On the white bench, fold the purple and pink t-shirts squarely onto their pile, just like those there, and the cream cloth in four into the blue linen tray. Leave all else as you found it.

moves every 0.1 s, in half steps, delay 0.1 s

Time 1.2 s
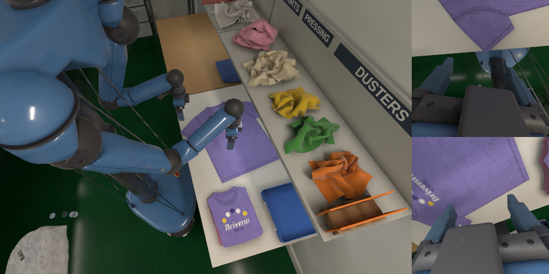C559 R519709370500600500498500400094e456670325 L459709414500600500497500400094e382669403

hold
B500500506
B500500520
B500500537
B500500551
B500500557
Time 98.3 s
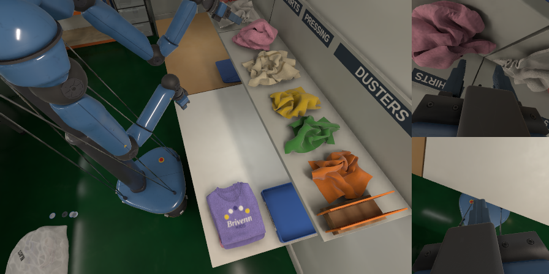C559 R463704417511597523570509429000e413668339 L533635492579559516463525590051e430655459

L525528508498500510500
L512512503499498506500
L502502499
hold
hold
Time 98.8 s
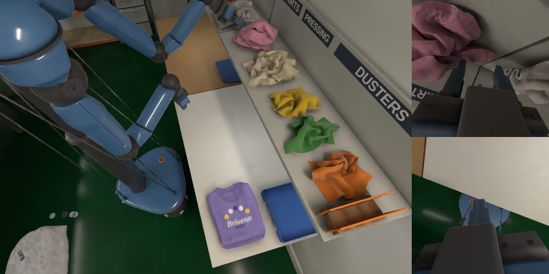C559 R463704417511597523570509429000e413668339 L537641494575564516461523589051e435652461

hold
hold
L507506504505496503497
L515514506512490509500
L517516504514488510500
L516516502514488510500
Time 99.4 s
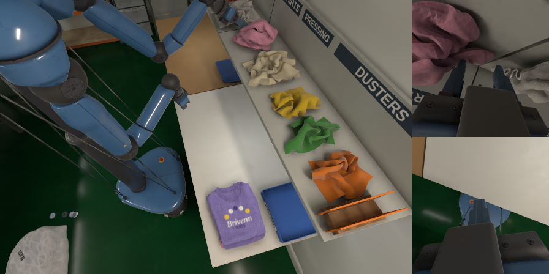C559 R462704417511597523570509429000e413668339 L539642495572566521457518588051e437651459

L516518504514488512496
L513514505514488510500
L508508502
L502502500504498501500
hold
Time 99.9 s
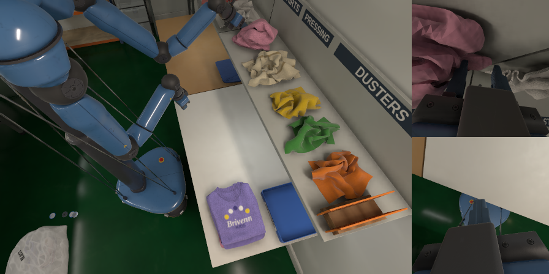C559 R463704417511597523570509429000e413668339 L543646495564568536448504585044e440649456

hold
L503502495
L508506492
L511506490
L510504492
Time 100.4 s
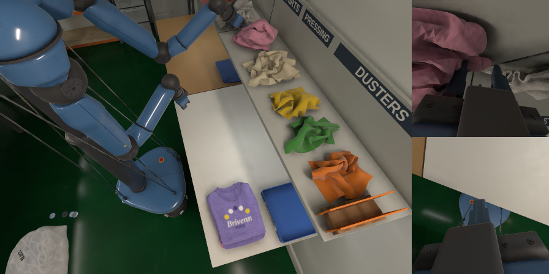C559 R462704417511597523570509429000e413668339 L543647495564568537447504585044e441649455

L505502495
hold
hold
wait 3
L500502500
L500504500
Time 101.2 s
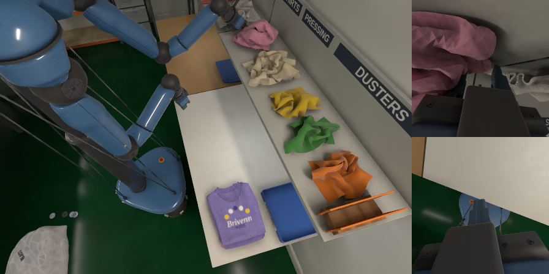C559 R462704417511597523570509429000e413668339 L545647493564568537447504585044e441649455

L500504500
L500504500
hold
L500504500500500502493
hold
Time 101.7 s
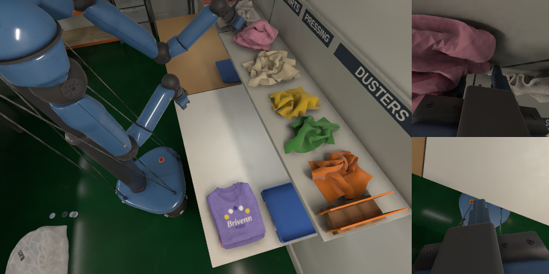C559 R462704417511597523570509429000e413668339 L545648493564568537447504585044e441649455

L500504500500500502493
hold
hold
hold
L500504502500500500495
hold
